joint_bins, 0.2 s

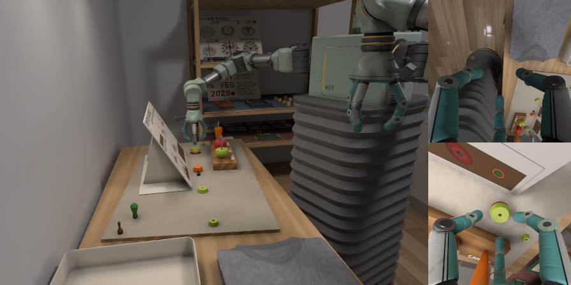R joints 81 87 -106 87 -110 76 -85, 341 -613 882, 0 0 -100, -45 -89 0, 60, tips 0 -42 146, 31 18 146, -32 18 146. L joints 96 58 -69 131 -121 136 36, 347 260 1141, 0 0 -100, 98 17 0, 66, tips 0 41 146, 36 -21 146, -35 -20 146. Torso joints 427. Base. Camera 948 644 1306, -47 -83 -30, -87 50 -3

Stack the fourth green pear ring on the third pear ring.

128 128 128 128 128 128 128 112 128 130 128 128 128 128 128 128 128 128 128 128 128 128 128 128 118 128 128 128 128 128 128 128 128 128 128 128 128 128
